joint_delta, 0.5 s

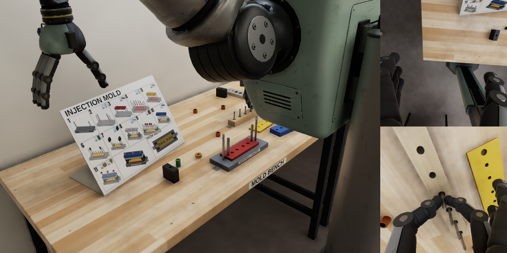R joints 82 38 -128 36 -61 32 -66, 584 -527 56, -8 3 -100, -95 30 9, 1, tips 0 -11 145, 23 80 144, 0 8 146, -23 80 144. L joints -15 136 22 119 -65 38 -126, 439 349 413, 0 0 -100, 0 -100 0, 126, tips 0 76 145, 23 -74 147, 0 -74 147, -23 -74 147. Torso joints 877. Base. Camera -246 626 655, 66 -60 -45, -69 -72 -4

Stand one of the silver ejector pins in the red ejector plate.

R511507503514492493499499t500507497i500497501m500488495r500497501 B500500500
